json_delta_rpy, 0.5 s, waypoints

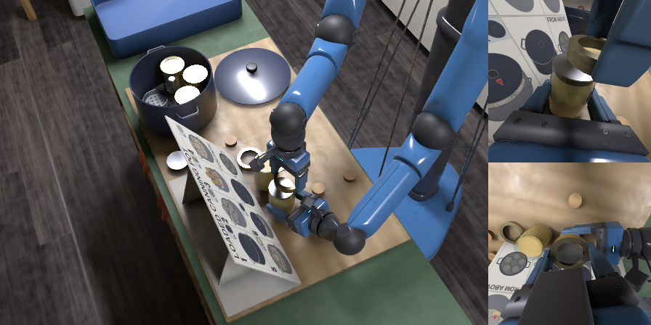R 549 139 137, 0 0 -100, -28 96 0, 69. L 569 142 51, 25 -91 -32, -96 -26 0, 68. Base. Camera 941 781 1288, -23 -53 -82, -87 48 -6

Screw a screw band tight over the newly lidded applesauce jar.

{"right": {"position": {"x": 17.9, "y": -2.8, "z": -2.3}, "rotation": {"roll": 5.9, "pitch": 1.3, "yaw": -0.2}, "grip": 0.63}, "left": {"position": {"x": 0.5, "y": -0.2, "z": -0.2}, "rotation": {"roll": 0.0, "pitch": -0.1, "yaw": 0.0}, "grip": 0.61}, "base": {"forward": 0.0, "left": -0.2, "turn_left": 0.0}}
